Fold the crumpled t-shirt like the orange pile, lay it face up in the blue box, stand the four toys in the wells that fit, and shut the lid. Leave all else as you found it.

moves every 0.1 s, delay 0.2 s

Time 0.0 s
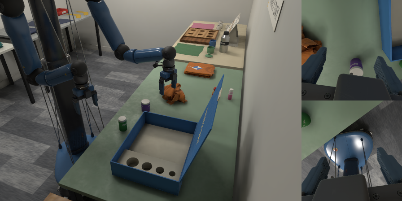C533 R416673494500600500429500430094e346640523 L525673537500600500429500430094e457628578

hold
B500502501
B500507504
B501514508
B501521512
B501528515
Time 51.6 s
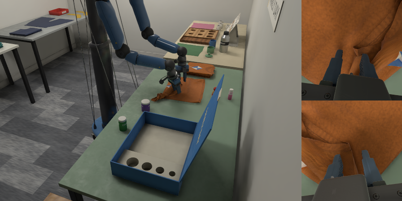C533 R548713601530594516548500412039e454637605 L560714638504599485404500472035e494634691

R498508503 L495508499
R498507504 L494506498
R498505503 L494505498
R499502502
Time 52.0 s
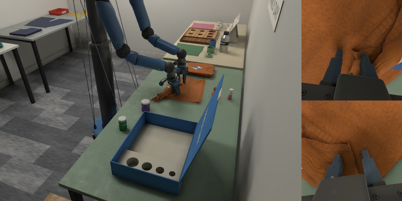C533 R548717602530594516548500412039e455636605 L559718638505599485404500471035e495634690

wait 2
R499500500500500500492 L499500500500500500493
hold
R500500500
L500500500500500500504
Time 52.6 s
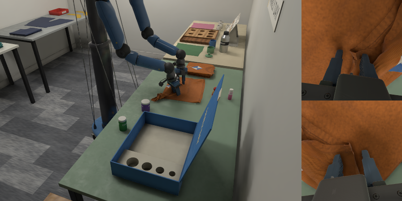C533 R547718603530594516548500412039e455636605 L558719637505599485404500471035e494634690

hold
hold
hold
L500500500500500500497
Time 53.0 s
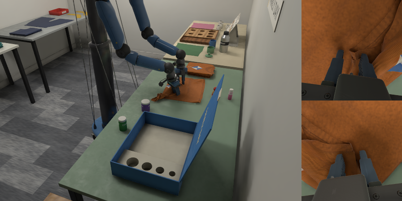C533 R547718603530594516548500412031e455636605 L558719637504599485404500471028e494634690

hold
hold
R500500500500500500492 L500500500500500500495
hold
hold
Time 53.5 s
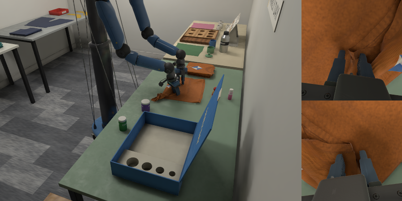C533 R547718603530594516548500412031e455636605 L558719637504599485404500471026e494634690

hold
R500499500500500500492 L500500500500500500493
hold
hold
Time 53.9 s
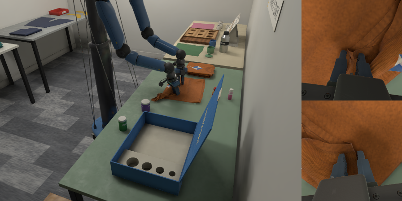C533 R547718603530594516548500412023e455636605 L558719637504599485404500471021e494634690

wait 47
R500500500500500500494 L500500501500500500494
hold
L500500500
L500500500500500500504
L500500500500500500507
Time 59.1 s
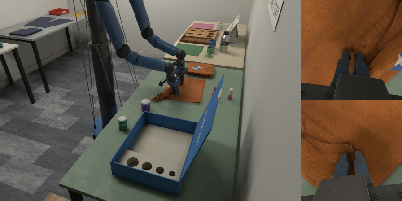C533 R547718603530594516548500412015e455636605 L558719638504599485404500471014e494634690

R500500500500500500497
hold
R499500500500500500506
hold
